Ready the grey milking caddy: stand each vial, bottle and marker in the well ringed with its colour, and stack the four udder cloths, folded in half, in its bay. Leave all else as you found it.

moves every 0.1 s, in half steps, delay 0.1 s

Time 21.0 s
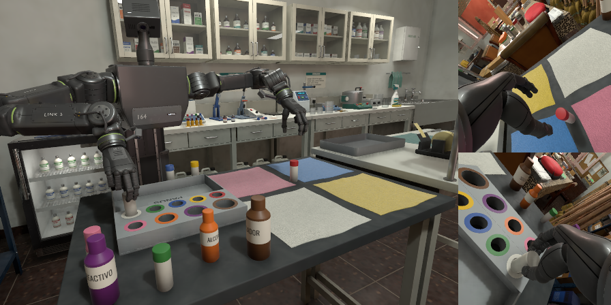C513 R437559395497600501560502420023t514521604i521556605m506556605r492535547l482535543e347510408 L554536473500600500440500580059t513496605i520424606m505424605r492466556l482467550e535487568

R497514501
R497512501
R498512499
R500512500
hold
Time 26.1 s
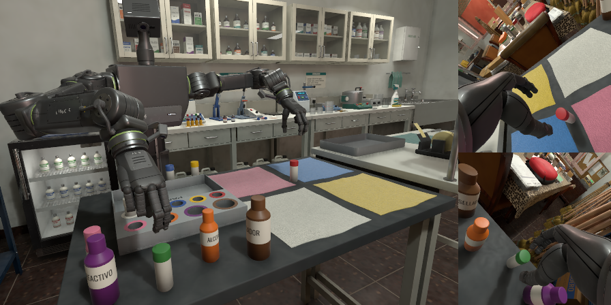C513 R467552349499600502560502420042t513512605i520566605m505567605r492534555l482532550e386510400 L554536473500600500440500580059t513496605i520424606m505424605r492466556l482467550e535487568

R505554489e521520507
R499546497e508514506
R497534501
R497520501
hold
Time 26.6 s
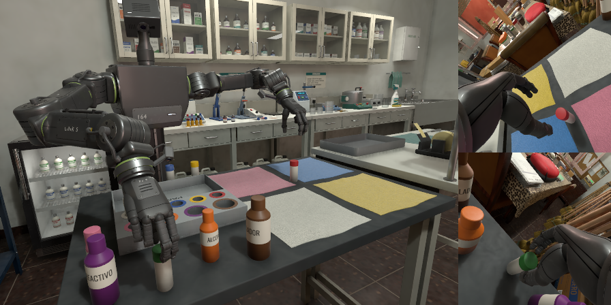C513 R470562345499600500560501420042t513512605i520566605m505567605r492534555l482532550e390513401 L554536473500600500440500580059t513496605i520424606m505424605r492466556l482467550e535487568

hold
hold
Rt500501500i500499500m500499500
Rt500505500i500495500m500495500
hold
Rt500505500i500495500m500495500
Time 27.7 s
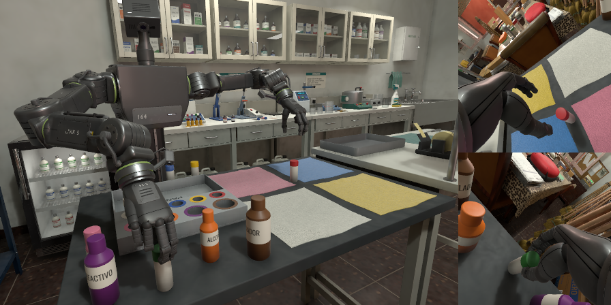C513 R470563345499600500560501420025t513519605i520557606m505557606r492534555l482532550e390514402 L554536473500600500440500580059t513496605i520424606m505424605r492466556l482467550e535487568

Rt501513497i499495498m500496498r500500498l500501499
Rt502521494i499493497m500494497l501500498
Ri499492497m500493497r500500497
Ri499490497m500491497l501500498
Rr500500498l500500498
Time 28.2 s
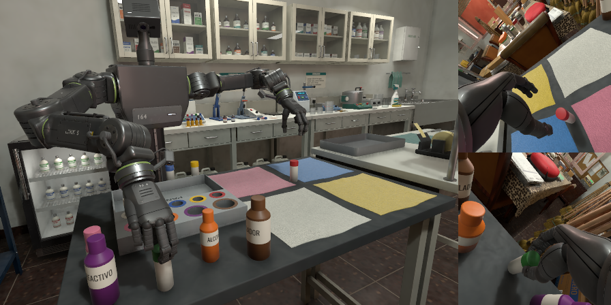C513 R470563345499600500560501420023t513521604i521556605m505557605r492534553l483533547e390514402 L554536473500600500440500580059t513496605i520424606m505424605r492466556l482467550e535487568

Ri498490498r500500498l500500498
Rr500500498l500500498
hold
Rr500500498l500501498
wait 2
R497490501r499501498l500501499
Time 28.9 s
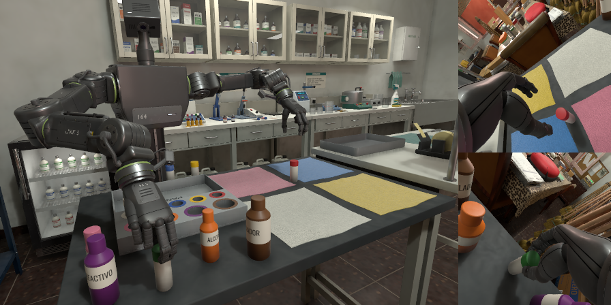C513 R470563345499600500560501420023t513521604i520556606m505557605r492534549l482534544e390514402 L554536473500600500440500580059t513496605i520424606m505424605r492466556l482467550e535487568

R497482501
R497468501
R497458501
R497446503
R496440509
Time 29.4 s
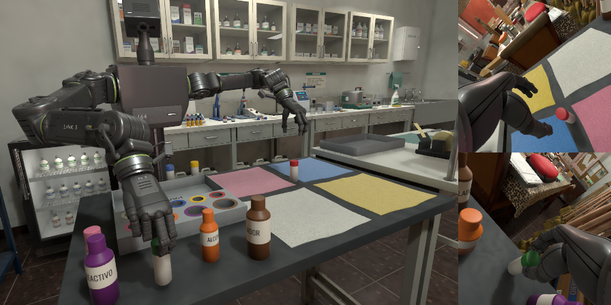C513 R469559345499600500560501420023t513521604i520556606m505557605r491535547l482534543e390512401 L554536473500600500440500580059t513496605i520424606m505424605r492466556l482467550e535487568

R491440526
R482448547
R475466567
R469484580
R467494588e443502501
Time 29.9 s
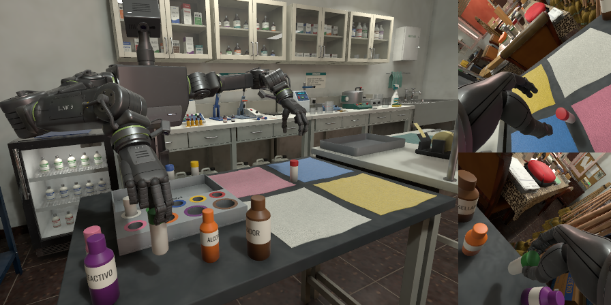C513 R467548351499600500560500420023t513521604i520556606m505557605r491535547l482534543e383509400 L554536473500600500440500580059t513496605i520424606m505424605r492466556l482467550e535487568

R467498590e446502503
R467500590e450502504
R467500590e455498504
R467500590e460484502
R467500590e461470500
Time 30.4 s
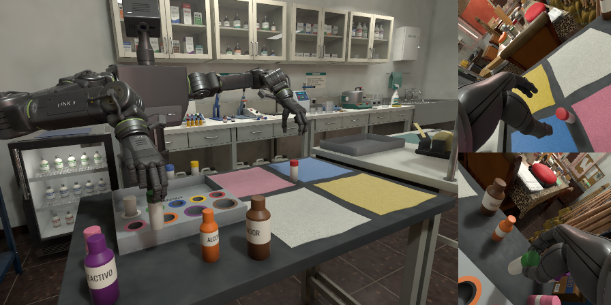C513 R461548369500600499560500420023t513521604i520556606m505557605r491535547l482534543e372509400 L554536473500600500440500580059t513496605i520424606m505424605r492466556l482467550e535487568

R467500590e465464500
R467500590e468456499
R467500590e474458499
R467502588e478460499
R472502579e489466500
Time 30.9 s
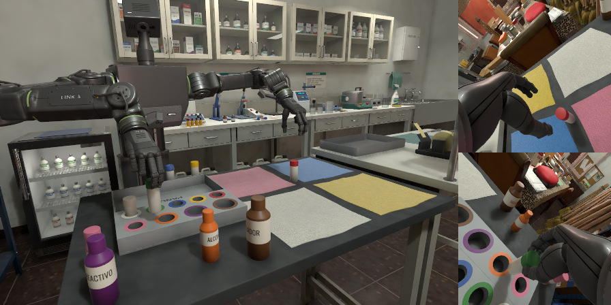C513 R454548388500600499560499420023t513521604i520556606m505557605r491535547l482534543e364502400 L554536473500600500440500580059t513496605i520424606m505424605r492466556l482467550e535487568

R475504567e492466499
R480512550e498478499
R486520536e501486498
R491522520
R495518511
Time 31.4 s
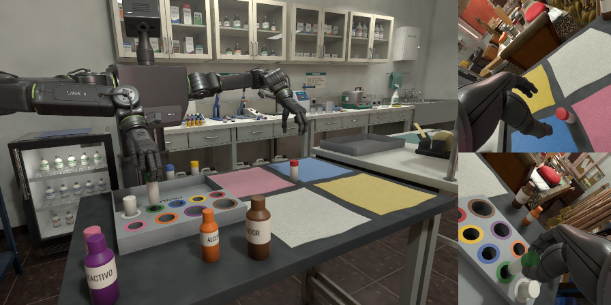C513 R450549401500600500560500420023t513521604i520556606m505557605r491535547l482534543e362496400 L554536473500600500440500580059t513496605i520424606m505424605r492466556l482467550e535487568

hold
hold
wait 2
R497500501
R498502499501500498500
R498504499
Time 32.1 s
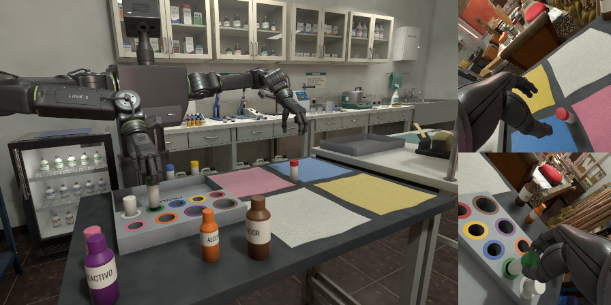C513 R449552402499600500560501420023t513521604i520556606m505557605r491535547l482534543e363497400 L554536473500600500440500580059t513496605i520424606m505424605r492466556l482467550e535487568

hold
R500504500501500498500
R500508500
R499512502
R497512501
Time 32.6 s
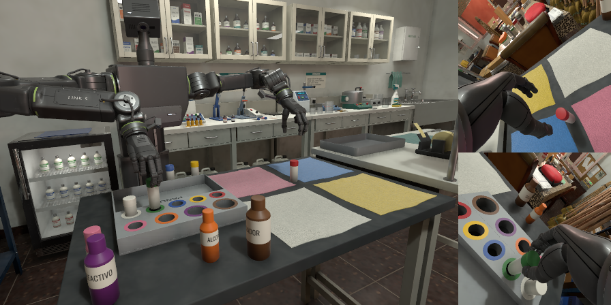C513 R450553402500600501560500420023t513521604i520556606m505557605r491535547l482534543e362497401 L554536473500600500440500580059t513496605i520424606m505424605r492466556l482467550e535487568

R497512501
R497512501
R497512501
R497512501
R499512502
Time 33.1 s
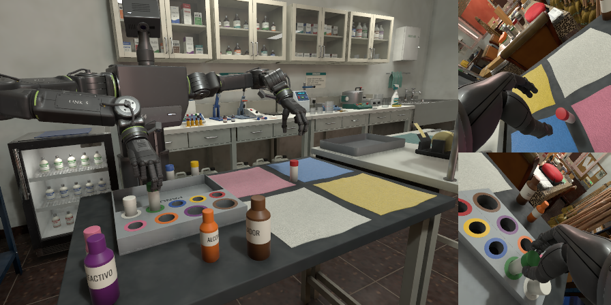C513 R450556402500600501560501420023t513521604i520556606m505557605r491535547l482534543e362499401 L554536473500600500440500580059t513496605i520424606m505424605r492466556l482467550e535487568

R499512502
R499514502
R497514501
R497512501
R497512501
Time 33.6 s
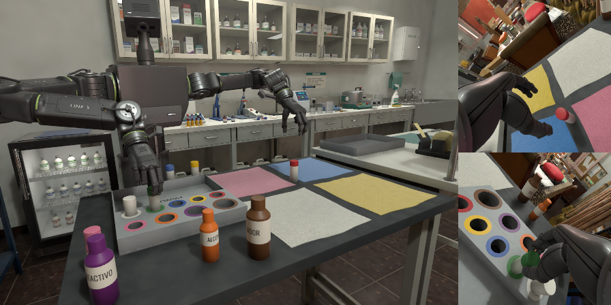C513 R450559402500600501560501420023t513521604i520556606m505557605r491535547l482534543e363500401 L554536473500600500440500580059t513496605i520424606m505424605r492466556l482467550e535487568

R497512501
R497512501
R497512501
R497512501
R498510499
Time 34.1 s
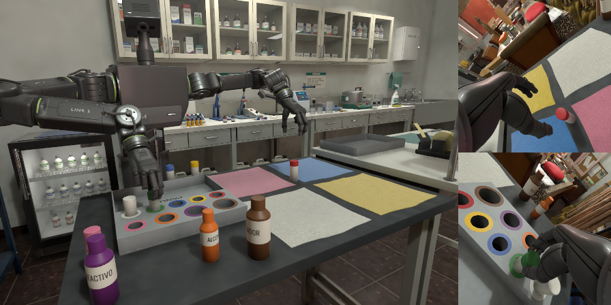C513 R450562402500600501560501420023t513521604i520556606m505557605r491535547l482534543e363502401 L554536473500600500440500580059t513496605i520424606m505424605r492466556l482467550e535487568

hold
hold
hold
R498500499
hold
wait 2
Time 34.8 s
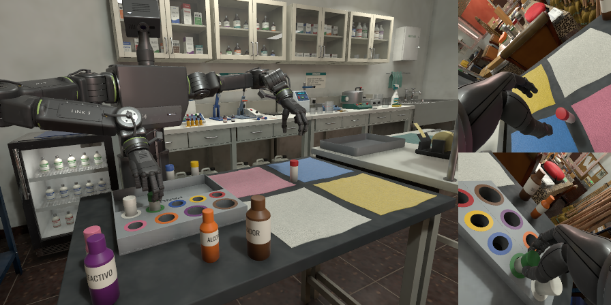C513 R450562402500600501560500420023t513521604i520556606m505557605r491535547l482534543e363502401 L554536473500600500440500580059t513496605i520424606m505424605r492466556l482467550e535487568

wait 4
Rt503518495i499490497r500501499l500501500
Rt502512497i499493498m500494498r500501500 Lt500498500i500503500m500504500
Rt500503500i500498500m500499500r500500501l500499500 L497500501t500492500i500508500m500505500
Rt499499500i500501500m500501500r500499500l500499500 L498504499i500505500m500505500
Rt499499500i500502500m500502500 L498508499t500497500i500503500m500505500
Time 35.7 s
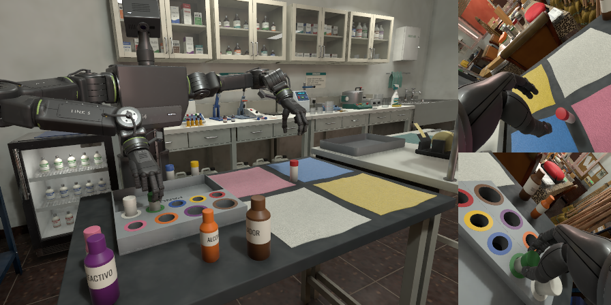C513 R450562402500600501560500420024t513520605i520557606m505557605r491535548l482535543e363502401 L554536473500600500440500580051t513492605i520429606m505428605r492466556l482467550e535487568

Rt500499500i500502500m500502500 L498512499t500498500i500503500m500505500
Rt500498500i499503500m500503500 L499514497t500496500m500502500r500500499
R499498502t500494500i499507500m500506500r500500502l501500501 L499518497t500501500i500501500r500500499
Rt500493500i500508500m500507500r500499503l501499503 L499520497t500498500i500502500m500503500
R499496502t500495500r500499506 L499522497t501486498i500508499m500509499r500500499l500500499
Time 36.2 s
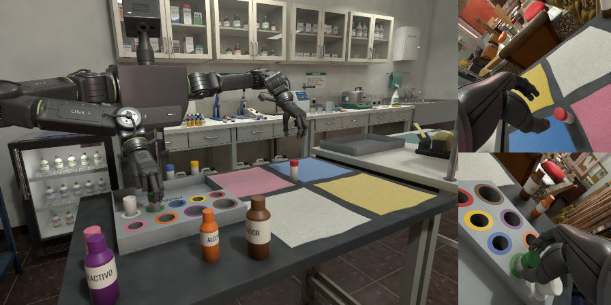C513 R450563402500600501560500420034t513515605i520563606m505563605r492534548l482534543e363502401 L554540473500600500440500580044t513489605i520433606m505432605r492466555l482467550e536488567

R497490501l500499505 L499524497t500499500i500501500m500501500r500500501l500500501
R497482501 L500526496r500500501
R497468501r500500502 L500526496t499507500i500496500l500500501
R498454499 L500526496m500498500
R496440494500496500500r500500501l500500501 L499526497
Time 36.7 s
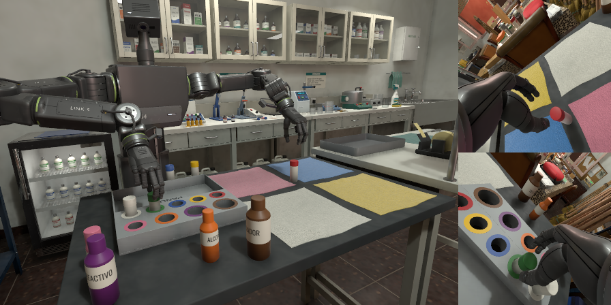C513 R450559402500600501560500420042t513512605i520567606m505566605r492533554l482533549e363501401 L554545472500600500440500580040t513487605i520434605m505434605r492466556l482467551e536488565

R492436479500490500500r500501501 L499526497
R484446451500484500500 L499526497
R476464426498478499500r500500501 L499524497
R471482408498474499500 L499524497
R470490399498474499500 L499526497
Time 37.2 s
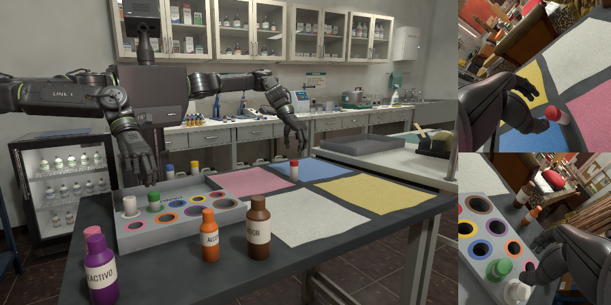C513 R447549393500600501567500426042t513512605i520567606m505566605r492534555l482533550e357496402 L555551471500600500440500580042t512488604i520433605m505434605r492466556l482467551e537489564

R469496397498474499500e469488510 L498526499
R469498397498474499500 L498526499
R469498397498472499500 L498526499
R468498399498472499500 L500526500
R468502399498472499500 L499528502
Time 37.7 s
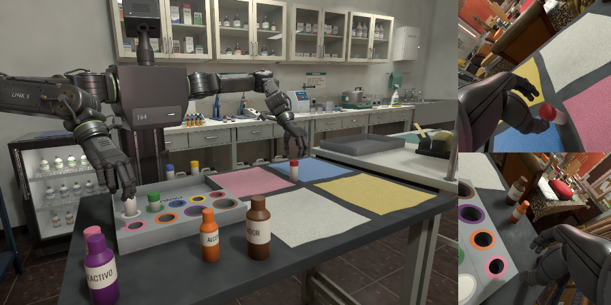C513 R441548371500600501581501441042t513512605i520567606m505566605r492534556l482533550e350494404 L555557470500600500440500580042t512488604i520433605m505434605r492466556l482467551e538490562

R470510406498476499500 L499526502
R476528426498482499500 L499522502
R484544451 L499518502
R492550474 L497514501
R495546491 L497512501
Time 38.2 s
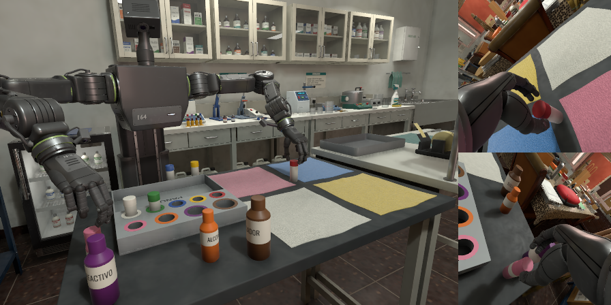C513 R436554355500600501588500453042t513512605i520567606m505566605r492534556l482533550e352496404 L555562470500600500440500580042t512488604i520433605m505434605r492466556l482467551e538492560

R498536499 L499508502
R499524502 L499506502
hold
hold
hold
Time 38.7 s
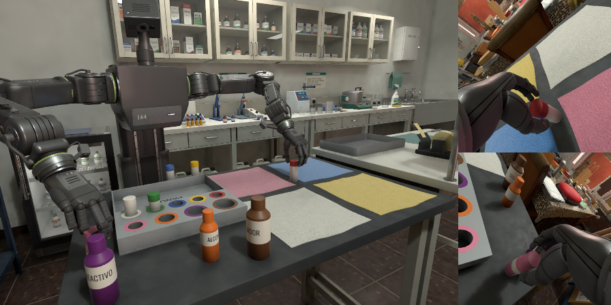C513 R436560354500600500588500453042t513512605i520567606m505566605r492534556l482533550e354499403 L555563470500600500440500580042t512488604i520433605m505434605r492466556l482467551e538492560

hold
Rt500504500i500496500m500496500 Lt500495500i500504500m500504500
Rt500505500i500494500m500495500 Lt500494500i500505500m500505500
Rt500505500i500494500m500495500 Li500505500m500505500
Rt500505500i500494500m500495500 Lt500496500i500505500m500505500
Rt500505500i500493500m500495500 Lt500496500i500505500m500505500
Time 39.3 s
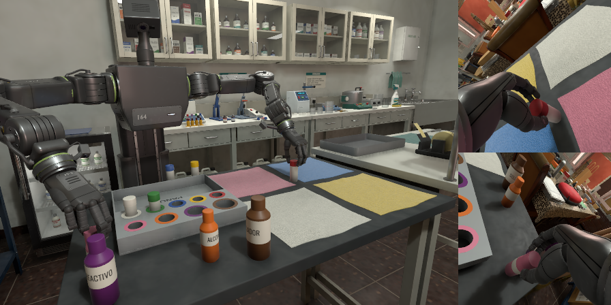C513 R436560354500600500588500453032t513516605i520561606m505561605r492534556l482533550e354499403 L555563470500600500440500580031t513483604i520438605m505439605r492466556l482467551e538492560

Rt500505500i500493500m500495500 Li500505500m500505500
Rt500505500i500493500m500495500 Lt500496500i500505500m500505500
Rt500501500i500497500m500495500 Lt500501500i500505500m500500499
Rt500503499i499497499m500499499 Lt500495499i500502499m500502499l500500499
Rt500511497i499494498m500497498r500500498l501500499 Lt501488497i499504498m500505498r500500498l500500498
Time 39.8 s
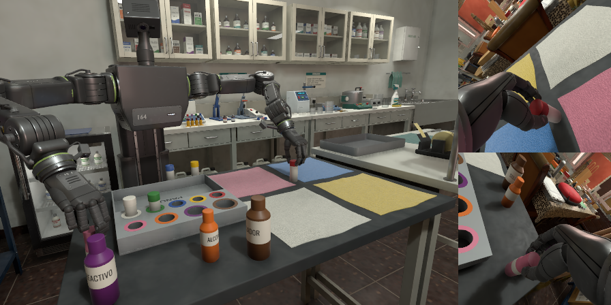C513 R436560354500600500588500453023t513519605i521554606m505555606r492534556l482533550e354499403 L555563470500600500440500580026t512482605i520444606m505443605r492466556l482467550e538492560

Rt501519495i498492497m500494497l501500498 Lt502481495i499506498m500508498
Rt502520494i498490497m500492497r500500497 Lt502481495i499508498m500509497r500500497l501500498
Rl501500498 Ll501499498
Ri499489497m499491497r500500498l501500498 Li499509498r500500498
Rr500500498 Lr500500498l500500498
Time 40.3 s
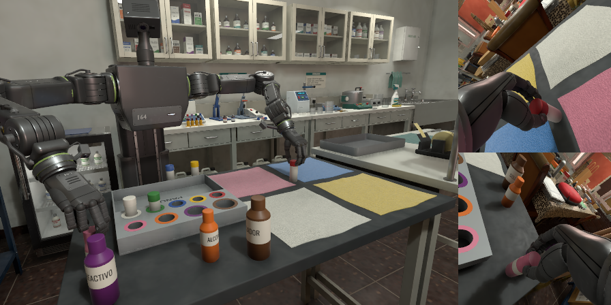C513 R436560354500600500588500453020t513522604i520554606m506556605r492533553l483533547e354499403 L555563470500600500440500580023t513479604i520444605m506443605r492466553l483467547e538492560

Rr500500498l500500498 Lr500500498l500500498
hold
Rr500500498l500500498 Lr500500498l500500498
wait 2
R499496502r500501498l500501499 L499492502r500499498l500499499
R499492502 L499482502
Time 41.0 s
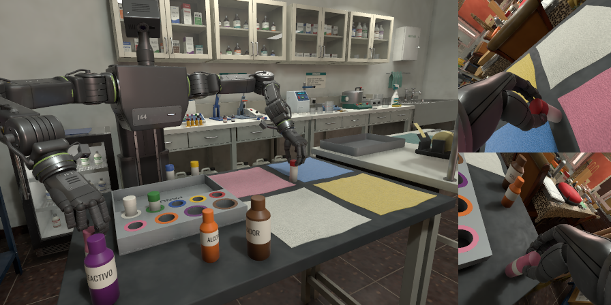C513 R436560354500600500588500453019t513522604i521553606m505555605r492533549l482533544e354499403 L555563470500600500440500580023t513479604i520444605m506443605r492467549l482467544e538492560

R499486502 L499470502
R499480502 L497460501
R497474501 L497448501
R497470501 L494440499m499510496r499499499l500499499
R499466502r499501499l500501499 L481440489
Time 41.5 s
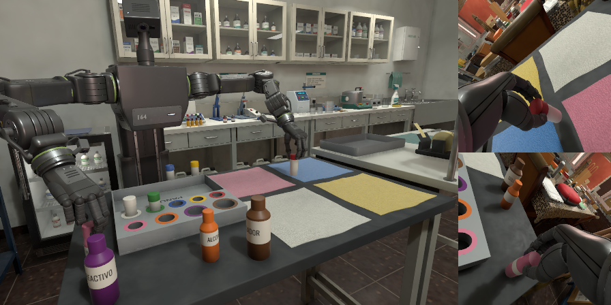C513 R436557354500600500588500453019t513522604i521553606m505555605r492534548l482534543e353498403 L555556470500600500440500580023t513479604i520444605m506443605r492466548l482466543e538491562

R498462504e501484498 L463448475
R498458504e501480498 L444464462
R500458504 L433482453
R502460510r500501500 L426492450
R503466519 L425498447
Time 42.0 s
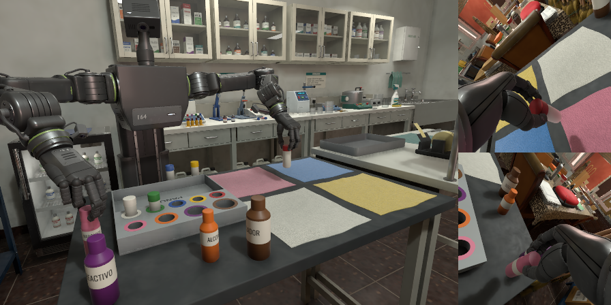C513 R436549355500600500588500453019t513522604i521553606m505555605r491535547l482535542e352495404 L545548463500600500440500580023t513479604i520444605m505444605r491465547l482465543e539488558

R506472527 L425498447
R509482535 L422500448e508484423
R512488538 L424498449
R511494540 L424498449
R510496542 L425498447
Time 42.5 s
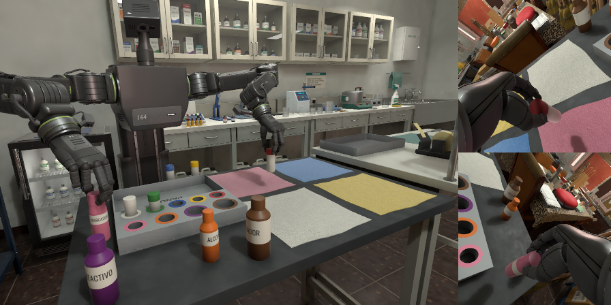C513 R438544360500600500588500453019t513522604i521553606m505555605r491536547l482535542e351494404 L530548452500600500440500580023t513479604i520444605m505444605r491465547l482465543e541485542

R510498542 L424498449
R512498542 L424500449e487490407
R512500542 L424498449
R512498542 L425500447
R510500542 L425500447
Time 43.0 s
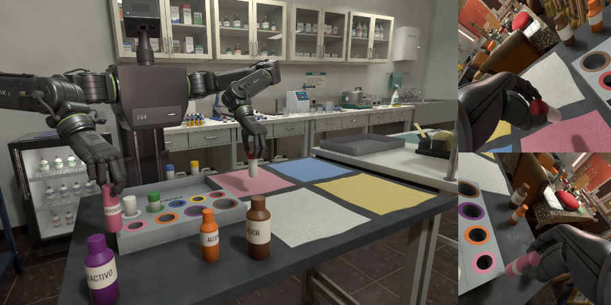C513 R441544369500600500588500453019t513522604i521553606m505555605r491536547l482535542e350493405 L514548441500600500440500580023t513479604i520444605m505444605r491465547l482465543e539483524

R512498542i497489496 L424498449e466480408
R512498542 L426498450e459470410
R512498542 L426498450e454470412
R510502542 L426498450e447470413
R509506535 L432498455e452478426
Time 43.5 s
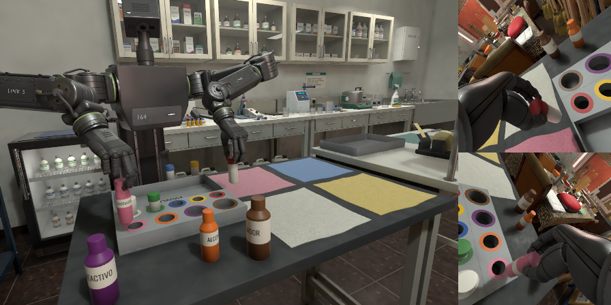C513 R443544377500600500588500453019t513522604i520553606m504555605r491536547l482535542e349493405 L499548429500600500440500580023t513479604i520444605m505444605r491465547l482465543e532479505

R508512527 L443500462e456490437
R505516519 L458510472e468506453
R503516512 L471518483e478512466
R501512507 L486520492
R502508505 L495518498
